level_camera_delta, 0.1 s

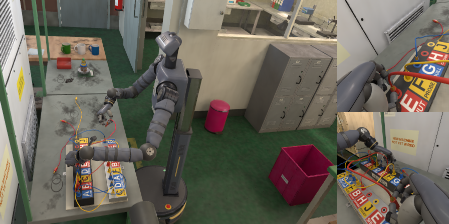R -229 1082 1389, 36 76 -54, -74 -13 -66, 2, tips 17 34 106, 19 57 108, 7 45 63, -10 43 56, -22 42 51. L -345 1160 1128, 8 94 32, 96 1 -27, 7, tips 18 -31 106, 18 -63 108, 6 -43 74, -10 -41 65, -21 -39 60. Base. Camera 1237, 8 55 83, 99 -14 0

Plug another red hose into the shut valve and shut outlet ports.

R500500500500500500498t500510495i502489493m500500500r500500500l500500500 L499496498486499503499t500500500i500500500m500500500r500500500l500500499 B500500500
